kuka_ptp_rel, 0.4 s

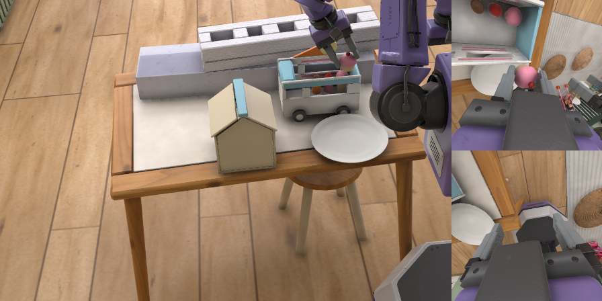R joints 117 11 71 97 89 89 -128, 422 43 677, 0 0 -100, 0 -100 0, 94. L joints 149 -8 -25 106 71 -79 -25, 475 274 687, 1 -43 -90, 0 -90 43, 42. Torso joints 421. Camera -974 560 1655, 76 3 -65, -4 -100 -8

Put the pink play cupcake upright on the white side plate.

R: PTP_REL {A1 0.02, A2 -0.04, A3 0.01, A4 -0.12, A5 0.04, A6 0.08, A7 -0.11}
L: PTP_REL {A1 4.47, A2 -2.45, A3 0.11, A4 17.05, A5 2.03, A6 8.54, A7 -13.99}
L: GRIP(39.7)
